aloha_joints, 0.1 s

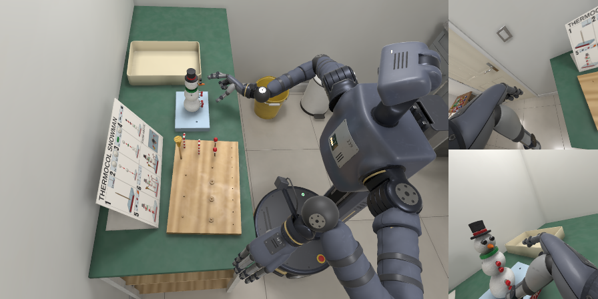R joints -32 58 4 119 -43 -50 161, 488 -472 135, 92 10 -37, 24 -91 35, 96, tips 15 -12 123, 24 104 125, 7 106 125, -10 40 66, -21 39 60. L joints 96 69 -65 124 73 -105 70, 462 316 349, 0 0 -100, -92 -38 0, 96, tips 15 12 123, 21 -106 124, 4 -106 125, -13 -107 122, -28 -104 102. Torso joints 691. Base. Camera 619 469 1090, -12 -53 -84, -99 11 7
[1.672, 1.199, -1.127, 2.170, 1.266, -1.824, 1.222, 1.00, 0.015, 0.012, 0.123, 0.021, -0.106, 0.124, 0.004, -0.106, 0.125, -0.013, -0.107, 0.122, -0.028, -0.104, 0.102, -0.559, 1.011, 0.070, 2.076, -0.752, -0.879, 2.809, 1.00, 0.015, -0.012, 0.123, 0.024, 0.104, 0.125, 0.007, 0.106, 0.125, -0.010, 0.040, 0.066, -0.021, 0.039, 0.060, 0.691, 0.000, 0.000, 0.000]

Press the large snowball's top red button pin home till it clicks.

[1.672, 1.198, -1.128, 2.170, 1.265, -1.825, 1.222, 1.00, 0.015, 0.012, 0.123, 0.021, -0.106, 0.124, 0.004, -0.106, 0.125, -0.013, -0.107, 0.122, -0.028, -0.104, 0.102, -0.653, 1.026, 0.239, 2.014, -0.660, -0.589, 2.777, 1.00, 0.015, -0.012, 0.123, 0.024, 0.105, 0.124, 0.007, 0.106, 0.125, -0.010, 0.040, 0.066, -0.021, 0.039, 0.060, 0.691, 0.000, 0.000, 0.000]
